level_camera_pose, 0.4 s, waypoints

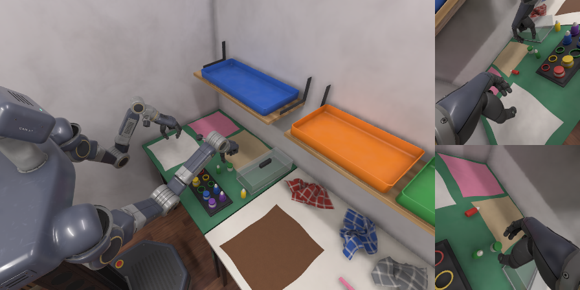R -1 804 744, 0 100 -1, 46 1 89, 42, tips 15 18 125, 24 75 126, 6 75 126, -10 40 66, -22 39 59. L -278 743 846, 0 100 0, -97 0 -25, 33, tips 15 -22 124, 24 -70 125, 6 -70 125, -10 -40 66, -21 -39 60. Base. Camera 915, -4 69 72, 100 6 0
R500701436500600499546501589042t500500500i500500500m500500500r500500500l500500500 L430686462500600500403500475033t500500500i500500500m500500500r500500500l500500500 B500500500

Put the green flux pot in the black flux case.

R503703438500600500543500590042 L431686462500600500403500475033
